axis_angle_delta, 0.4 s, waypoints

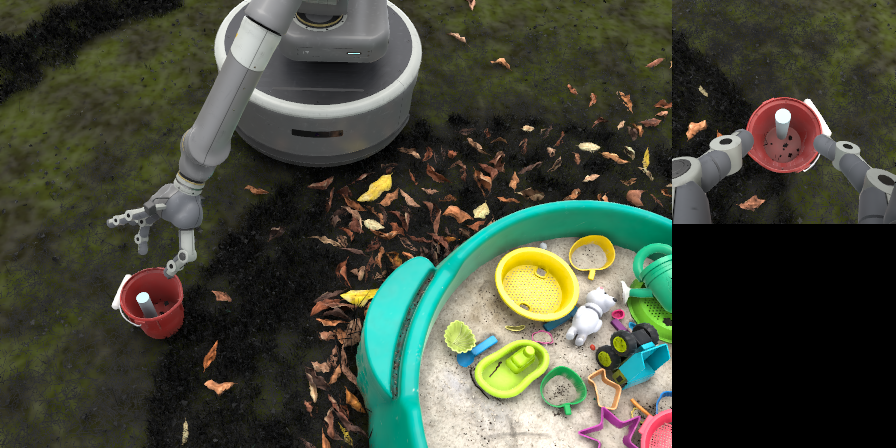R 734 -344 244, 49 -42 -76, -65 -76 0, 64, tips 0 -45 176, 30 125 157, 0 42 178, -30 125 157. Camera 1434 1 1368, -58 3 -82, 1 100 4

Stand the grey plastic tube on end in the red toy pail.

position: -1.4 1.1 2.4; rotation: 0.31 0.88 -0.37 0.3; gripper: 6.5; thumb: 0.0 -0.1 0.0; index: 0.0 0.0 0.0; middle: 0.0 0.0 0.0; ring: 0.0 0.0 0.0
